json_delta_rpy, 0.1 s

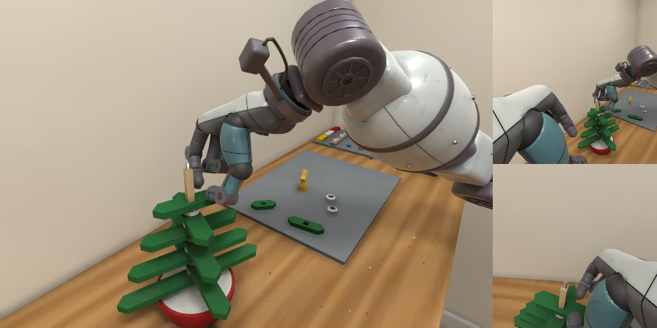R 771 54 200, 5 37 -93, 99 -14 -1, 13, tips 25 34 133, 26 79 135, 9 55 79. L 586 303 323, 6 -48 -87, -91 32 -25, 19, tips 22 -30 153, 23 -85 154, 9 -55 93. Base. Camera 463 260 426, 66 -61 -43, -67 -74 2

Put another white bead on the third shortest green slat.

{"right": {"position": {"x": -0.9, "y": -21.0, "z": -5.0}, "rotation": {"roll": 0.0, "pitch": 0.2, "yaw": 1.3}, "grip": 0.17, "index": {"index_x": 0.0, "index_y": 1.7, "index_z": 0.0}, "middle": {"middle_x": 0.0, "middle_y": 0.3, "middle_z": 2.3}}}
